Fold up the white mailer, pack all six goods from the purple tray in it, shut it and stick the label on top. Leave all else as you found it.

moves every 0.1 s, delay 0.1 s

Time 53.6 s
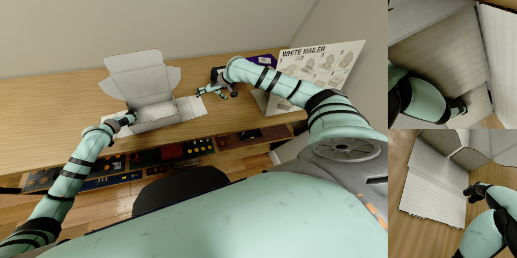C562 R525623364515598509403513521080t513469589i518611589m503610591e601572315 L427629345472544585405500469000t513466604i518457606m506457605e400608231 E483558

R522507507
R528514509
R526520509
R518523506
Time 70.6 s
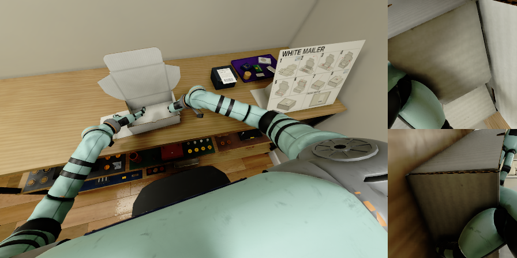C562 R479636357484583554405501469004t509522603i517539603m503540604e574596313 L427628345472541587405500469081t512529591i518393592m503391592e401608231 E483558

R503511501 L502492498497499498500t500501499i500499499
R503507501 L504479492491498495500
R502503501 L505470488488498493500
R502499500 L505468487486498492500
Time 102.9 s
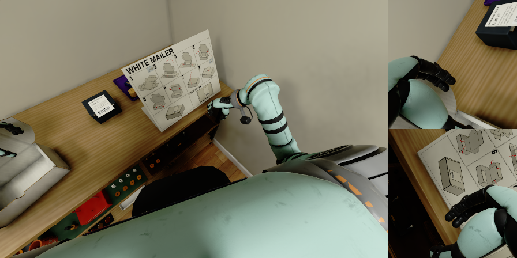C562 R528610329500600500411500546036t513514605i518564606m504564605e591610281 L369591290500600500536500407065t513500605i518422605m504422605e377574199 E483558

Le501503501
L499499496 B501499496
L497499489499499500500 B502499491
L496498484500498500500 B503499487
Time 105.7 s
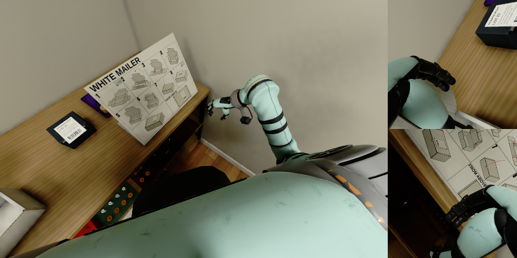C562 R528610330500600500411500546036t513514605i518564606m504564605e590611281 L360592253500600501555501417065t513500605i518422605m504422605e396580172 E483558

L499498479500497500500 B504499483
L499499480500496500500 B503499483
L499499479499496500500 B503499483
L500498479500497500500 B504499484
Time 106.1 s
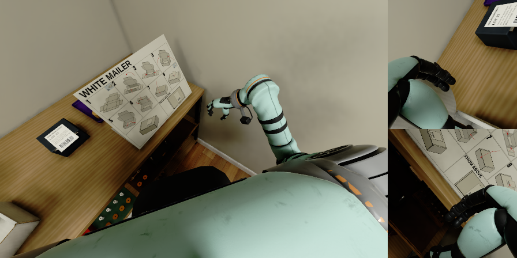C562 R528610330500600500411500546036t513514605i518564606m504564605e590611281 L359592243500600500560500420065t513500605i518422605m504422605e403581167 E483558

L500498481500497500500 B504499485
L500499483499497500500 B503499485
L500499483499497500500e511503495 B503499486
L500498484500498500500e510503496 B503499487
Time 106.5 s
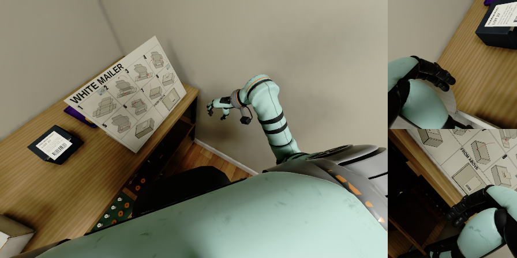C562 R528610330500600500411500546036t513514605i518564606m504564605e590611281 L359592235500600500563500423065t513500605i518422605m504422605e409581162 E483558

L500499486500498500500 B503499489
L501499487500498500500 B502499490
L501498488500498500500 B502499491
L501498490 B502499492
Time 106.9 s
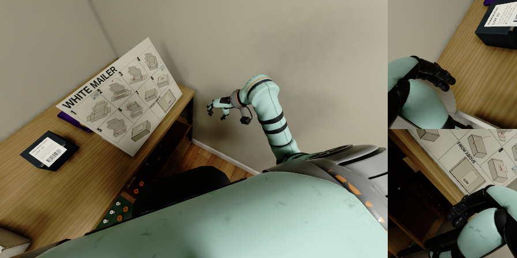C562 R528610330500600500411500546036t513514605i518564606m504564605e590611281 L359592228500600500566500425065t513500605i518422605m504422605e413582160 E483558

L501499492500499500500 B502499493
L501499494500498500500 B501500494
L500499496 B501500496
L500499497
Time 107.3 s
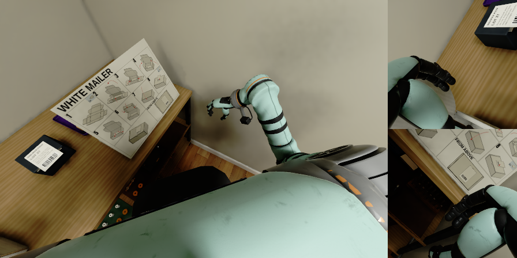C562 R528610330500600500411500546036t513514605i518564606m504564605e590611281 L359592224500600500568500426065t513500605i518422605m504422605e416582159 E483558

hold
L501498500
hold
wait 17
B500499494
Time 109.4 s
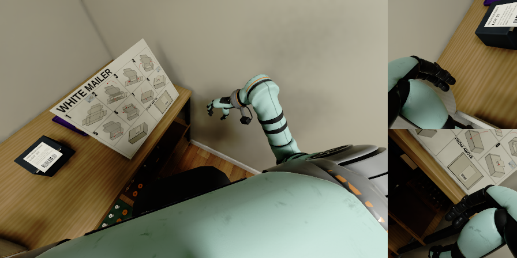C562 R528610330500600500411500546036t513514605i518564606m504564605e590611281 L359592224500600500568500427065t513500605i518422605m504422605e416582159 E483558

B501498481
B502497464
B503495449
B504494441
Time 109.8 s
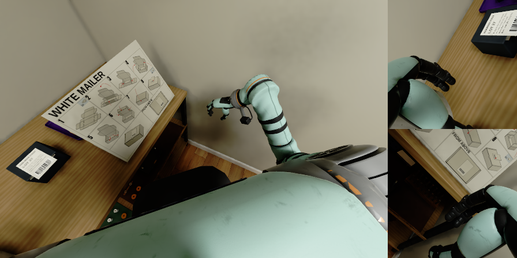C562 R528610330500600500411500546036t513514605i518564606m504564605e590611282 L359592224500600500568500427065t513500605i518422605m504422605e416582159 E483558

B504494440
B503495446
B502496458
B501498474
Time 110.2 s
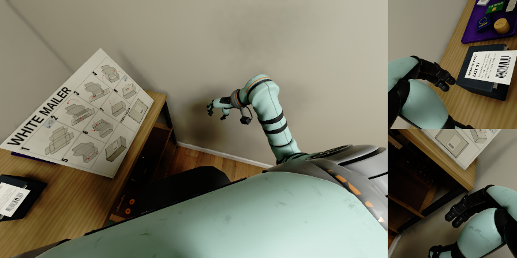C562 R528610329500600500411500546036t513514605i518564606m504564605e590611280 L359591224500600500568500427065t513500605i518422605m504422605e416582158 E483558

hold
hold
hold
hold
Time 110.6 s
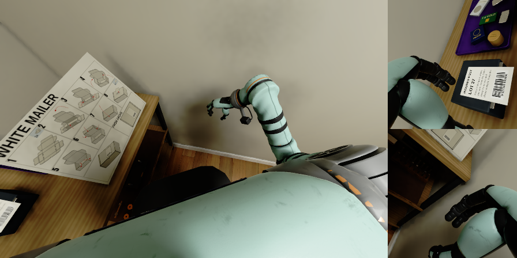C562 R528610330500600500411500546036t513514605i518564606m504564605e590611281 L359592224500600500568500427065t513500605i518422605m504422605e416582159 E483558

hold
hold
E511498
E532495
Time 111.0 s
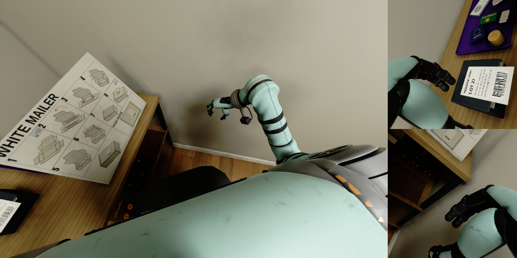C562 R528610330500600500411500546036t513514605i518564606m504564605e590611281 L359592224500600500568500427065t513500605i518422605m504422605e416582158 E483558

E562491
E593487
E620483
E640479
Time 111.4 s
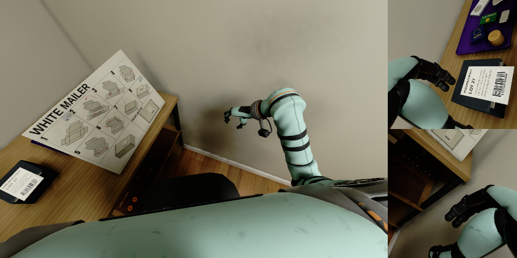C560 R548611321500600500424500565036t513514605i518564606m504564605e598611260 L359592256500600500550500413065t513500605i518422605m504422605e401583179 E496557

E653477
E656477
E651478
E637480
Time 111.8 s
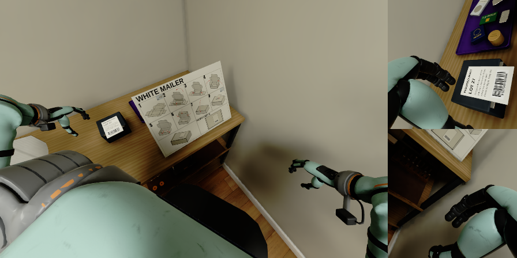C554 R590612275500600500478500598036t513514605i518564606m504564605e593613195 L400594336500600500488500401065t513500605i518422605m504422605e387584249 E533551

E615483
E586488
E552493
hold
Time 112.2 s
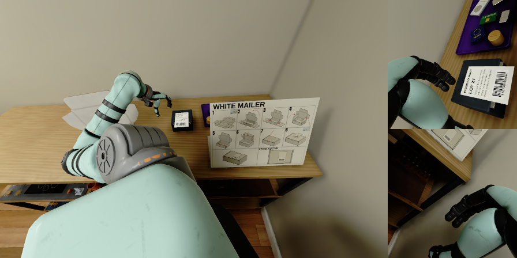C548 R598614222500600500532500595036t513514605i518564606m504564605e560614153 L467595372500600500438500421065t513500605i518422605m504422605e411586305 E564547

hold
hold
hold
hold
hold
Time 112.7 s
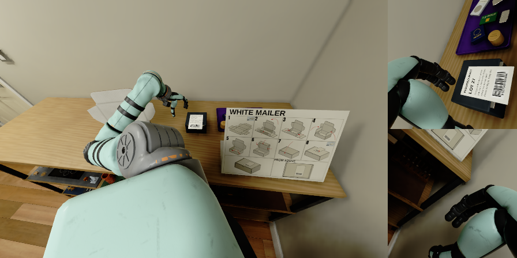C547 R596614214500600500540500592036t513514605i518564606m504564605e552615148 L479596375500600500432500427065t513500605i518422605m504422605e418586313 E569546

L524502508500510500500t500498500i500503500m500502500
L548506517500521500500m500501500e525505542
L556508521500524500500t500492501i500506501m500503500e534506547
L556508521501524500500t500499500i500502500m500501500e537505544
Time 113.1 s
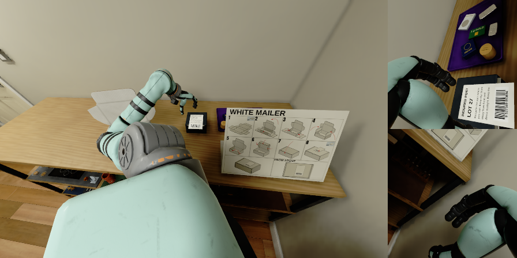C547 R597614214500600500540500592036t513514605i518564606m504564605e553615148 L492598380500600499418500442062t513498605i518424605m504423605e424587322 E569546

L556508519501525500500t500493500i500505500m500503500e540503541
L555509517501524500500t500501500i500499500m500501500e543502537
L552514513501522499500t500501500m500501500e545506529
L549521509501521499500e544510521
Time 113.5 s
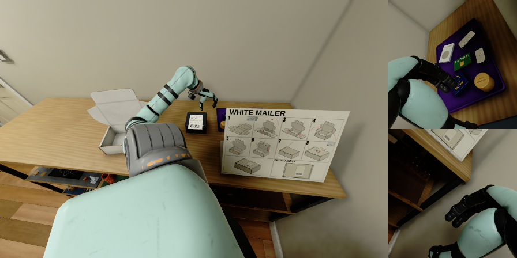C547 R596614214500600500540500592036t513514605i518564606m504564605e552615148 L516603388499600499403499475055t513494605i518427605m504425605e441588341 E569546

L544529503501518499500e541515512
L539535499501515499500e538519503
L529538497501511499500e531521496
L518535497501506499500
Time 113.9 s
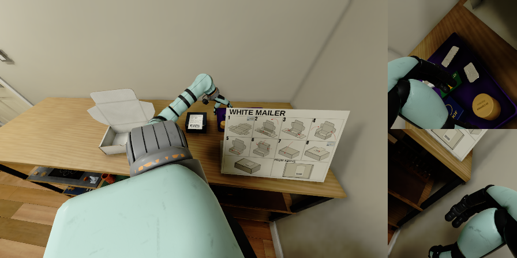C547 R596614214500600500540500592036t513514605i518564606m504564605e552615147 L535618390499600499400499501057t513495605i518426606m504425605e459594347 E569546

L508522497501503499500
L502506498
hold
hold
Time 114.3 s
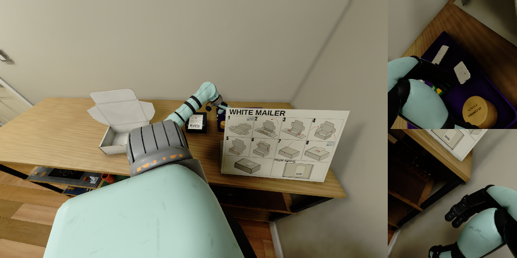C547 R596614214500600500540500592036t513514605i518564606m504564605e552614148 L538626390500600500400500505057t513495605i518426606m504425605e464599345 E569546

hold
hold
L500498499
L501497498
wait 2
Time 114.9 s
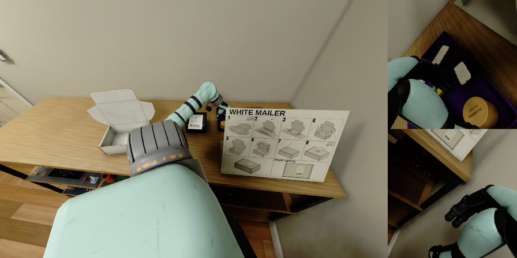C547 R596614214500600500540500592036t513514605i518564606m504564605e552614148 L538626390500600500400500505057t513495605i518426606m504425605e465599345 E569546

hold
R499499499e502498496
R499501499e506493485 L499497499
R499505499e510489477 Le500503502
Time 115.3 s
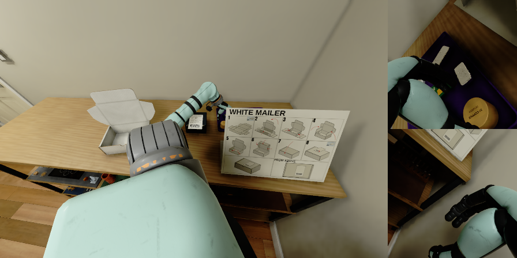C547 R596614214500600500540500592036t513514605i518564606m504564605e552614147 L538625390500600500400500505057t513495605i518426606m504425605e465598345 E569546

R500507499e511490476 Le499504504
R500509498e511492479 Le498505505
R499512499e511495480 Le498507506
R499514499e511497482 L499497500e498508507
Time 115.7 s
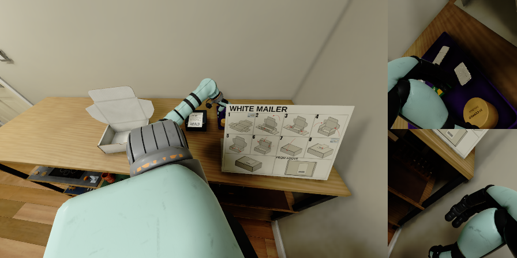C547 R595615213500600500540500592036t513514605i518564606m504564605e555606137 L537621389500600500400500505057t513495605i518426606m504425605e462596346 E569546

R500515499e511498484 Le497508508
R500517499e511499485 L499497499e497508508
R499518499e511501486 Le497508508
R499519498e511502488 Le498508509
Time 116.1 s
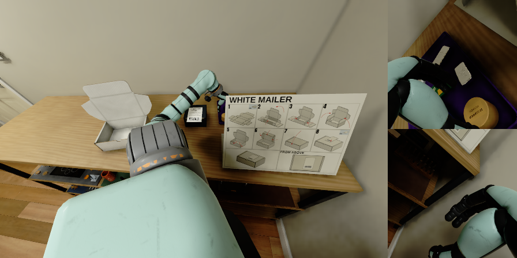C548 R591614212500600500540500592036t513514605i518564606m504564605e557596128 L533612388500600500400500505057t513495605i518426606m504425605e457591347 E569546

R499519499e511503489 Le498508508
R499519499e511503491 Le498508508
R500519499e511503492 Le499508508
R499519499500500501500e509506494 Le499508507
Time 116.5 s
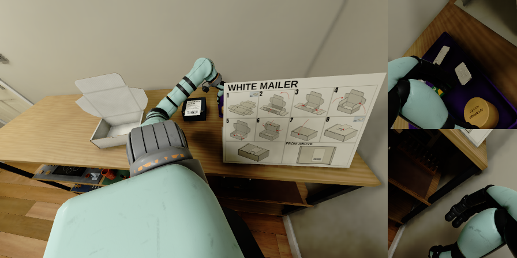C549 R586613210500600500540500592036t513514605i518564606m504564605e556587121 L527602386500600500400500505057t513495605i518426606m504425605e451584349 E569546

R499519499e506512497 Le500507507
R500522499500500502500e504517500 Le500506506
R500522500499500502500e504519501 L499499499e500506505
R500519500499500502500e503517502 Le501505505
